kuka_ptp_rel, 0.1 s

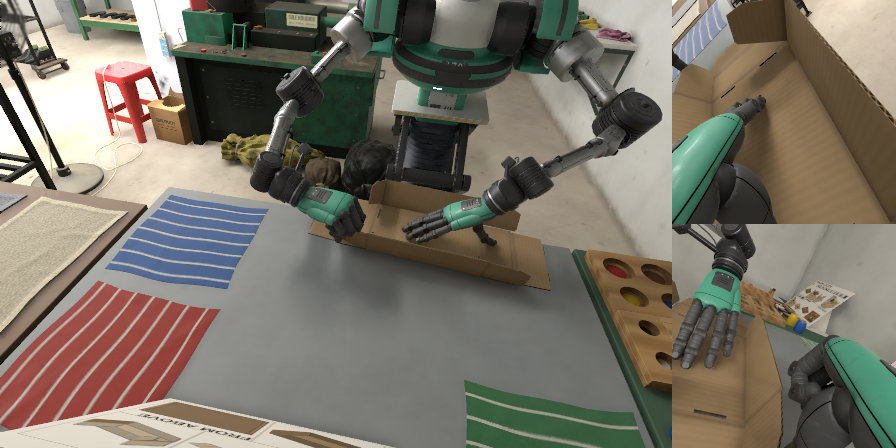R joints 56 36 -41 57 -59 72 107, 588 -162 855, -3 55 -83, 33 79 51, 32, tips 5 -6 123, 21 42 64, 5 40 64, -10 37 58, -28 36 54. L joints 70 36 -77 87 93 -59 -50, 493 44 792, 2 4 -100, 2 100 4, 96, tips 16 38 105, 26 -144 96, 10 -155 99, -18 -145 97, -38 -124 85. Torso joints 230. Base. Camera 1157 -123 1357, -75 -12 -65, -19 98 5

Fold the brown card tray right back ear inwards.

R: PTP_REL {A1 -3.49, A2 2.23, A3 1.91, A4 6.68, A5 -1.85, A6 -3.22, A7 2.27}
R: GRIP(31.4)
R: SET_thumb({thumb_x 3.9, thumb_y -0.5, thumb_z 0.2})
